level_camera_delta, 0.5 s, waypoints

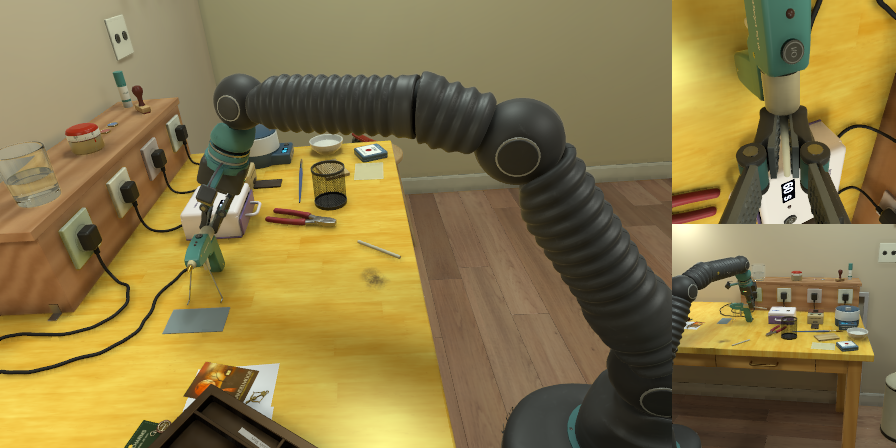R -252 396 682, -42 90 9, -91 -42 3, 6. Camera 489, -4 52 85, 100 8 0

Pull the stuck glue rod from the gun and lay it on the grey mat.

R501496499539517498494
